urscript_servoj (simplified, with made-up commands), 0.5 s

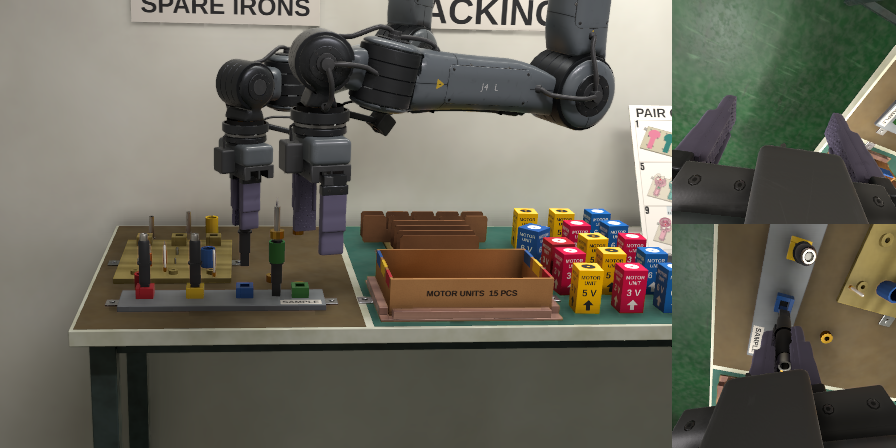R joints 0 0 -28 90 8 -91 8, 393 -70 135, 0 0 -100, 21 -98 0, 16. L joints -7 -5 8 110 -18 -102 9, 383 254 205, 0 0 -100, 0 -100 0, 94. Torso joints 648. Base. Camera 736 1310 528, -32 -91 -27, -94 33 3
right: servoj([0.0067, -0.0022, -0.4906, 1.5733, 0.1369, -1.5820, 0.1431])
right: rq_move(210)
left: servoj([-0.1284, -0.0831, 0.1367, 1.9120, -0.3090, -1.7830, 0.1559])
left: rq_move(0)
set_torso([0.648])
set_base([0.000, 0.000, 0.0000])

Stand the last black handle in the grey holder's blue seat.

right: servoj([0.0084, -0.0147, -0.4776, 1.4864, 0.1301, -1.5021, 0.1374])
right: rq_move(218)
